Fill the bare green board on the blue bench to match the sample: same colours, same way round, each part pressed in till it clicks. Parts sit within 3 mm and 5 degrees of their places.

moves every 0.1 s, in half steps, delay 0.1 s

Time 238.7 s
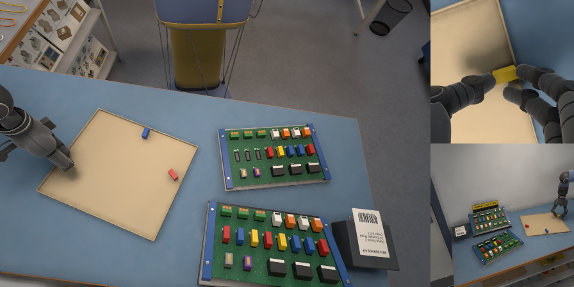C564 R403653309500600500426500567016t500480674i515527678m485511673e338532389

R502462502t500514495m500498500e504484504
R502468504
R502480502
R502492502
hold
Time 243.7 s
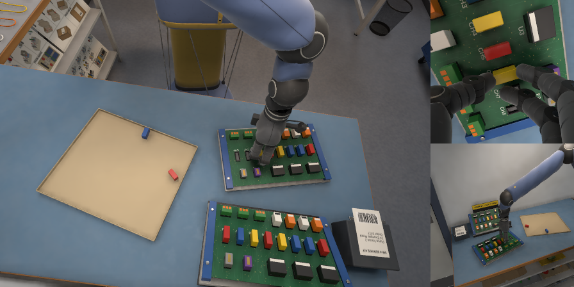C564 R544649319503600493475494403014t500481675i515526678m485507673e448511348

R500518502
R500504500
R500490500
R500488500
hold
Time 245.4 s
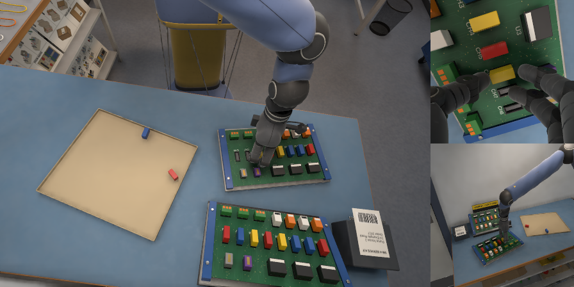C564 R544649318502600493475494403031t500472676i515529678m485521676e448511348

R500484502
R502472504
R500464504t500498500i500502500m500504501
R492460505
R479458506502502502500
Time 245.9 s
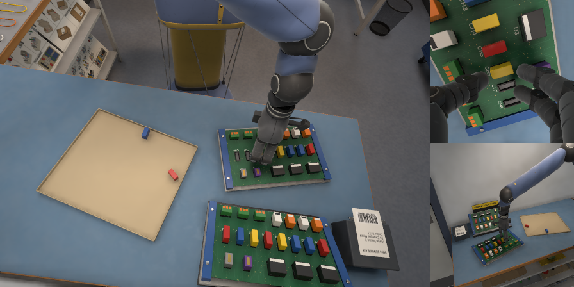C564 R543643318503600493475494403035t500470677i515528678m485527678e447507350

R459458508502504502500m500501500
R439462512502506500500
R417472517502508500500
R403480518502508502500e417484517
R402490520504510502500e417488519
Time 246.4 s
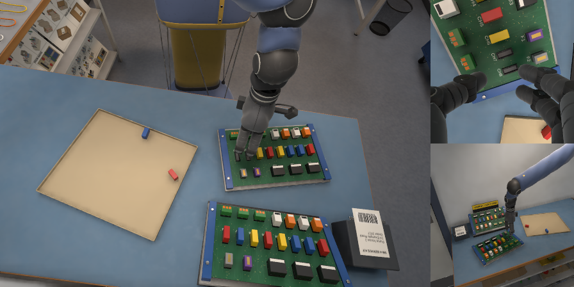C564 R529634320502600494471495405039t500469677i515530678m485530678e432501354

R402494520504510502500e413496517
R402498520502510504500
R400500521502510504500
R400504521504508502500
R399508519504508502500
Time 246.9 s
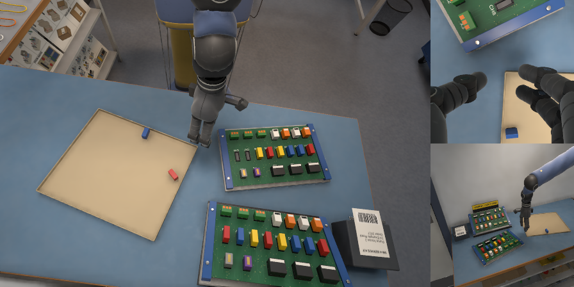C564 R501633326501600496462496408039t500469677i515530678m485530678e406499360

R399518519504510502500e416516525
R402526520502510502500e418518527
R402530520502510502500e416526525
R403530518502508502500e414534525
R413530517502508502500e411558517
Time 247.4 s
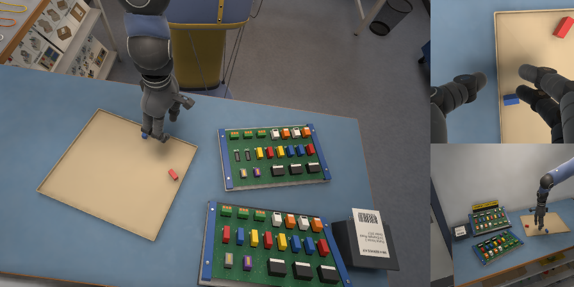C564 R472639331501600498454499411039t500469677i515530678m485530678e381503368

R429528515502508502500e427566510
R453522511e448548507
R475512509500502502500e468534503
R490502505e486520499
hold
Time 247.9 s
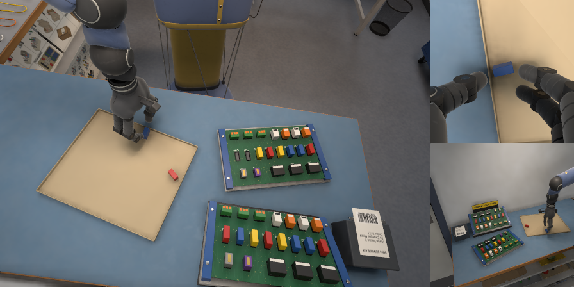C564 R455646334501600500449500414039t500469677i515530678m485530678e363517373

R502498502
hold
R500500502
R500508502
R502516502500498500500
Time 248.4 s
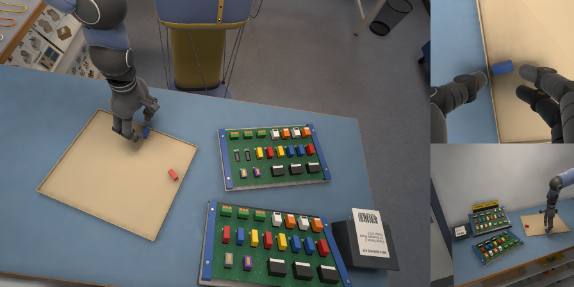C564 R454647334500600500449500414039t500469677i515530678m485530678e363517372

R502522500
R500526500500498500500t500501500i500499500m500499500
R500522504t500504499i500497499m500497499
R502512504t500503500i500497500m500497500
R502502502t500504499i500497499m500497499
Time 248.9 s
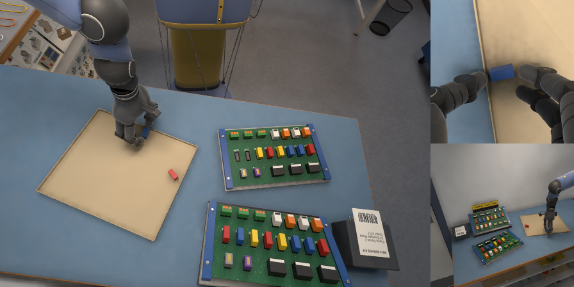C564 R454653334500600500450500413037t500470677i515529678m485529678e363521370

R502498502t500499500i500501500m500501500
Rt500503500i500496500m500496500
R502498502t500511501i500489501m500489501
Ri500489500
Rt500502499i500498499m500499499
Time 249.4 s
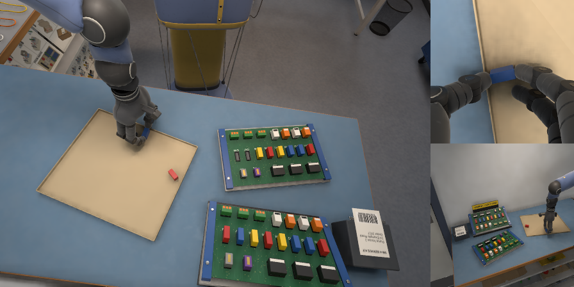C564 R454654334500600500450500413024t500476677i515524679m485521678e363521370

Rt500508495i500492496m500498497
Rt500515492i500486494m500494496
Rt500516493i500485494m500491496
R502492504t500517494i500481494m500490497
R502486504i500479493
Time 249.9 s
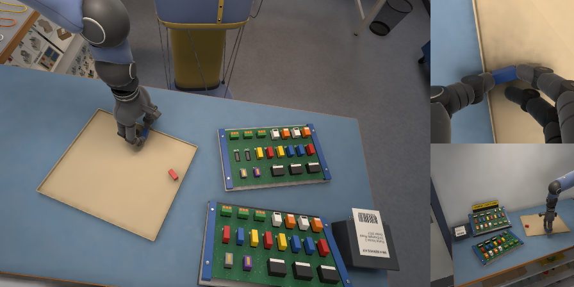C564 R454654334500600500450500413017t500480675i515526679m485512674e363521370

R502474502
R502464502i500476492m500498500
R502462502e499480512
R500468502
R502480502
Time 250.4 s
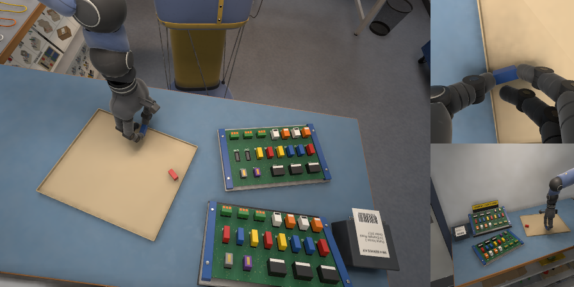C564 R454645334500600500450500413014t500481675i515527679m485507673e363516373

hold
hold
R510492501
R522484498500498502500
R542476494498496502500
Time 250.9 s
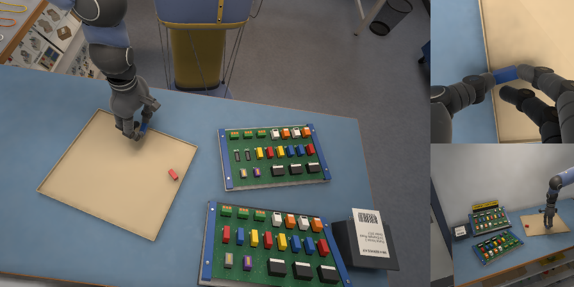C564 R456644334500600500451500413014t500481675i515527679m485507673e365515372

R561470492498494500500
R575468488498492500500
R585470485498490500500e568474473
R591474486496490500500e577476472
R595476486496490500500e579484470
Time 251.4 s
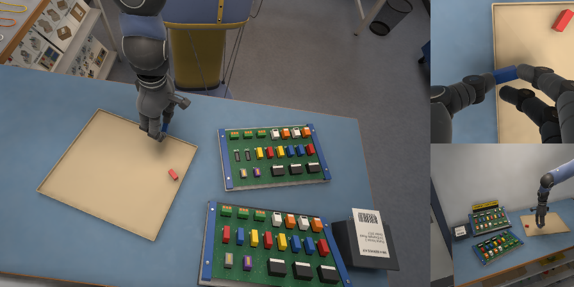C564 R475637330499600498457498410014t500481675i515527679m485507673e379509366

R597482484498490498500e579490468
R599490482496490498500e581496467
R597496484496490498500e583502469
R597502486496490498500e583506471
R597506484496490498500e586508473
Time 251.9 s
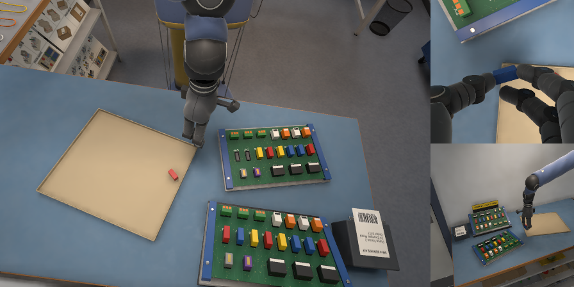C564 R501634325499600496466496406014t500481675i515527679m485507673e403506357

R597510484496490498500
R593512484496492498500t500514495i500475491
R589518487496492498500
R577518488496492498500
R563516489496492498500
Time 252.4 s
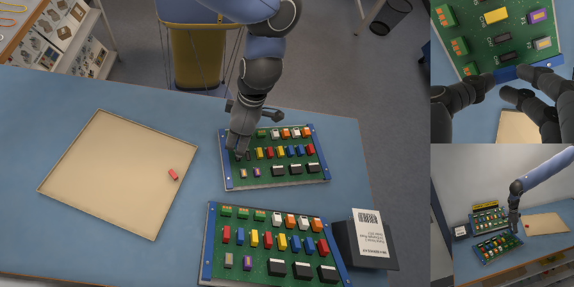C564 R527639319500600493474494404014t500480675i515526679m485507673e428508350

R544512493
R528508497498498498500
R514504501
hold
hold
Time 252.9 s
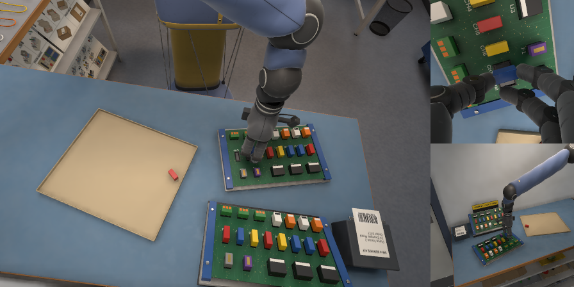C564 R536642318501600492477492403014t500480675i515526679m485507673e438511348

hold
R500508502500498500500
R498518502
R498524502
R500526502
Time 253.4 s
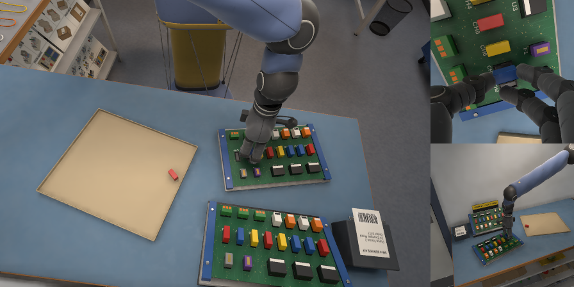C564 R535646318501600492478493403014t500480675i515526679m485507673e438514347

R502522502e509514493
R502518504
R502518504
R500522502
hold
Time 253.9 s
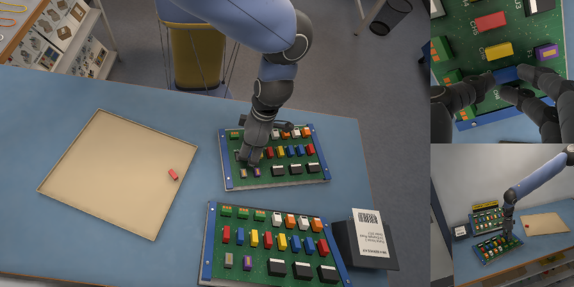C564 R535650318502600491478492403013t500481675i515527678m485507673e439516346

Rt500516494i500479494
R500502500
R500488500
R500488502
hold
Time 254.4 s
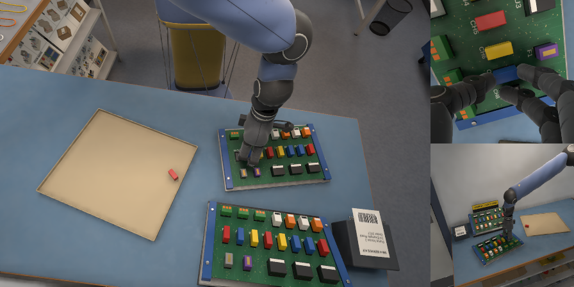C564 R535649318501600492478493403014t500481675i515527679m485507673e439515346

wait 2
R502494502t500508497i500489497
R502496500t500500499i500499500
R500496498t500499500i500501500m500502500
R499496494t500498500i500503500m500503500
Rt500498500i500504500m500505501
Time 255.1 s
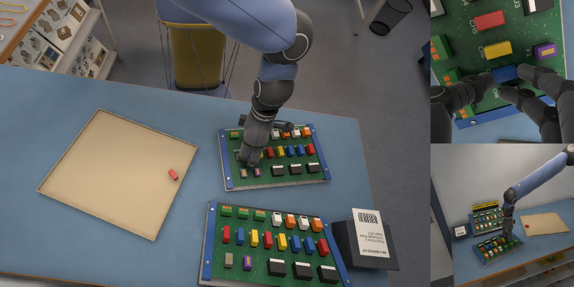C564 R535649317501600492478492403019t500477676i515529680m485508673e439515346

Rt500496499i500505499m500511502
Rt500495499i500500499m500514503
Rt500495500i500497499m500513503
Rm500509502
Rt500499501m500505502
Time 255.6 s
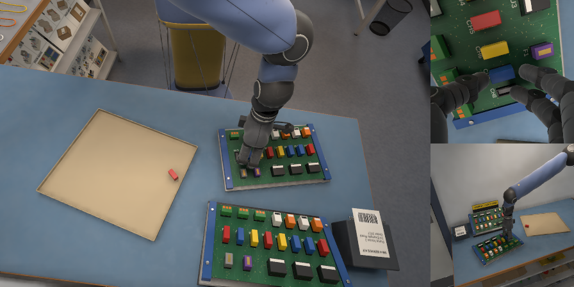C564 R535649317501600492478492403034t500470676i515530679m485524677e439515346

Ri500498499m500503501
Rt500501500m500502501
R500498504i500499500
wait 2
R502498502
R502494502
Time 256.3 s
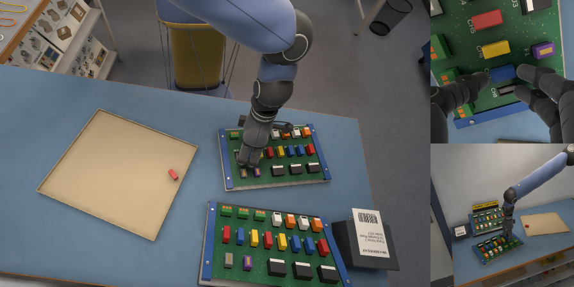C564 R535649317501600492478492403034t500471676i515528678m485527678e439515346

R502488502
R502478502
R502470502
R498462502500504500500t500498500i500502500m500503500
R494456501500510500500
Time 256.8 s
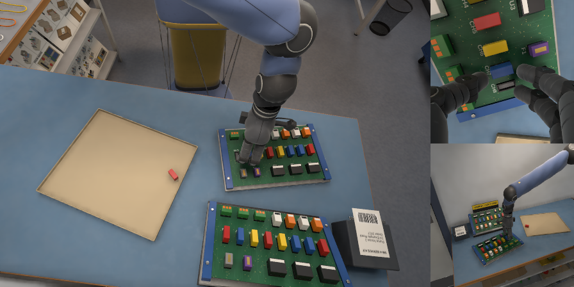C564 R535644317501600492478492403034t500471676i515528678m485527678e438513347

R486456497502522500500t500498500
R473460493502538500500
R463468488502552500500
R454476487502566502500e470502501
R450484485502572500500e468510497
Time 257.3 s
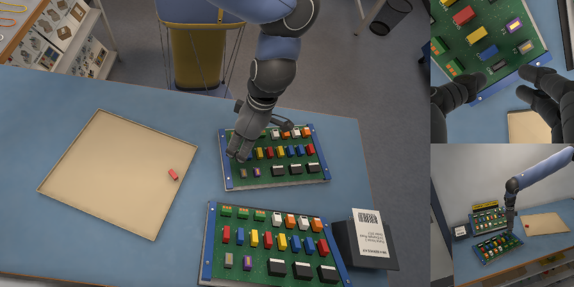C564 R526634314499600494439494421039t500469677i515530678m485530678e429509350

R450492485502572500500e461520494
R448498485502572500500e461524492
R448498485502574500500e459524494
R448498485502574498500e464504504
R448500485502572498500e467494510
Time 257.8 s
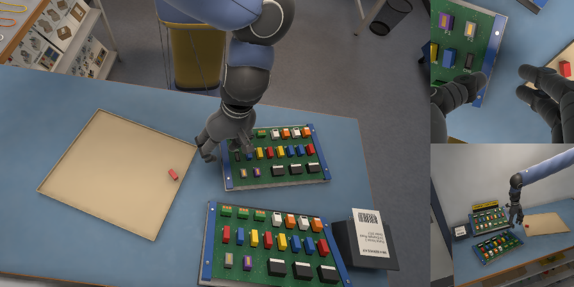C564 R512633310497600497404496473039t500469677i515530678m485530678e419513349

R448498485502572498500e460508504
R448504485500572498500e456526499
R448514483500574498500e451536495
R448522485500572498500e453542493
R448528485500572498500e451542495
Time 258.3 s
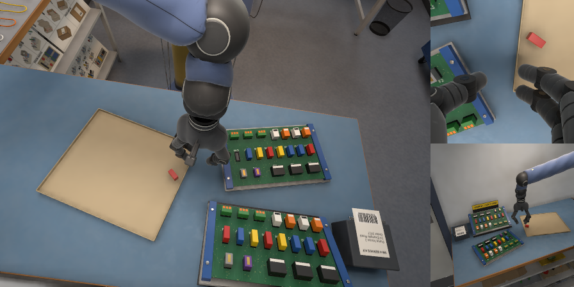C564 R496636305498600500413498548039t500469677i515530678m485530678e404518350

R448532485500572498500
R452532487498568498500
R461528490498558500500
R469522493498544500500
R481516496498528500500
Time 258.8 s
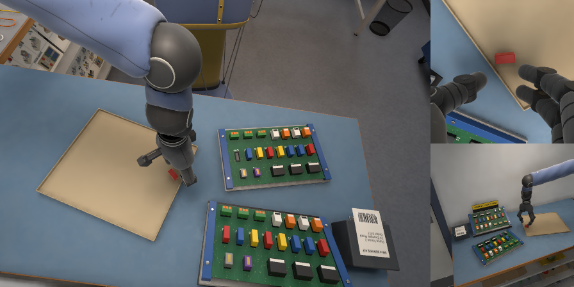C564 R484644301500600500451500587039t500469677i515530678m485530678e393527350

R490508499500514500500
hold
R502498502
hold
hold
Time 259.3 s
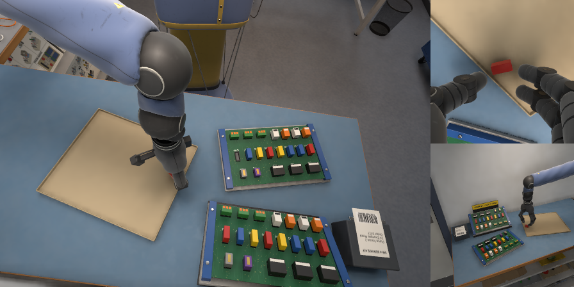C564 R482646301500600500460500592039t500469677i515530678m485530678e390530350

hold
hold
R502496502
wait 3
R500506502
R500516502
R500524502e503514494
R500526500t500503500i500498500m500497500
